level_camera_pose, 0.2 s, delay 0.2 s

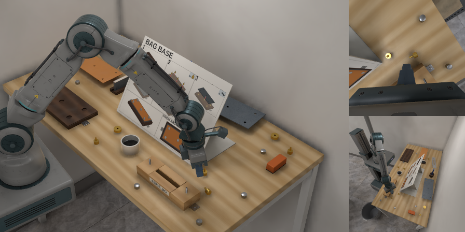R 78 1132 1171, 15 99 1, 15 -1 -99, 0. Base. Camera 1202, 0 62 79, 100 0 0
R519783543515599501515499401000 B500500500

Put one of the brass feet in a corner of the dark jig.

R522785542524597495485499401028
